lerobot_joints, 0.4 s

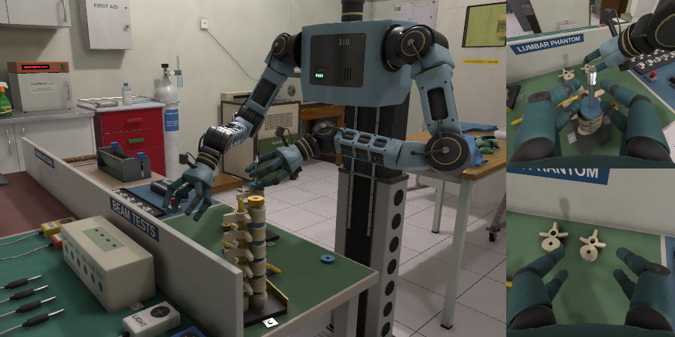R joints 18 23 -39 94 9 -56 121, 566 -122 94, 65 14 -74, 21 -98 -1, 70, tips 19 -43 131, 19 43 131, -19 43 131, -19 -43 131. L joints 12 32 -71 124 -33 -59 154, 400 -17 178, 82 -38 -44, -42 -91 1, 25, tips 19 21 131, 19 -21 131, -19 -22 131, -19 22 131. Torso joints 817. Base. Camera 1064 781 484, -61 -74 -26, -77 64 0
{"right_j1.pos": 17.7, "right_j2.pos": 23.2, "right_j3.pos": -39.1, "right_j4.pos": 94.0, "right_j5.pos": 9.0, "right_j6.pos": -55.8, "right_j7.pos": 121.1, "right_grip.pos": 63, "right_thumb_x.pos": 18.6, "right_thumb_y.pos": -42.9, "right_thumb_z.pos": 131.0, "right_index_x.pos": 18.6, "right_index_y.pos": 43.2, "right_index_z.pos": 131.1, "right_middle_x.pos": -18.6, "right_middle_y.pos": 43.1, "right_middle_z.pos": 131.2, "right_ring_x.pos": -18.6, "right_ring_y.pos": -43.2, "right_ring_z.pos": 130.9, "left_j1.pos": 12.3, "left_j2.pos": 32.1, "left_j3.pos": -71.1, "left_j4.pos": 124.0, "left_j5.pos": -32.6, "left_j6.pos": -58.9, "left_j7.pos": 154.3, "left_grip.pos": 22, "left_thumb_x.pos": 18.6, "left_thumb_y.pos": 20.6, "left_thumb_z.pos": 131.0, "left_index_x.pos": 18.6, "left_index_y.pos": -20.7, "left_index_z.pos": 131.4, "left_middle_x.pos": -18.6, "left_middle_y.pos": -21.6, "left_middle_z.pos": 131.3, "left_ring_x.pos": -18.6, "left_ring_y.pos": 22.0, "left_ring_z.pos": 131.3, "t1.pos": 816.9, "forward.pos": 0.0, "left.pos": 0.0, "turn_left.pos": 0.0}

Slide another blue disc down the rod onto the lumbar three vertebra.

{"right_j1.pos": 17.7, "right_j2.pos": 23.1, "right_j3.pos": -39.2, "right_j4.pos": 93.9, "right_j5.pos": 8.9, "right_j6.pos": -55.8, "right_j7.pos": 121.1, "right_grip.pos": 62, "right_thumb_x.pos": 18.6, "right_thumb_y.pos": -42.8, "right_thumb_z.pos": 131.1, "right_index_x.pos": 18.6, "right_index_y.pos": 43.0, "right_index_z.pos": 131.1, "right_middle_x.pos": -18.6, "right_middle_y.pos": 44.0, "right_middle_z.pos": 131.2, "right_ring_x.pos": -18.6, "right_ring_y.pos": -43.2, "right_ring_z.pos": 130.8, "left_j1.pos": 11.1, "left_j2.pos": 31.9, "left_j3.pos": -70.3, "left_j4.pos": 123.3, "left_j5.pos": -33.2, "left_j6.pos": -57.9, "left_j7.pos": 154.1, "left_grip.pos": 29, "left_thumb_x.pos": 18.6, "left_thumb_y.pos": 26.6, "left_thumb_z.pos": 131.0, "left_index_x.pos": 18.6, "left_index_y.pos": -26.7, "left_index_z.pos": 131.4, "left_middle_x.pos": -18.6, "left_middle_y.pos": -7.6, "left_middle_z.pos": 125.3, "left_ring_x.pos": -18.6, "left_ring_y.pos": 8.0, "left_ring_z.pos": 125.3, "t1.pos": 817.0, "forward.pos": 0.0, "left.pos": -0.1, "turn_left.pos": 0.0}
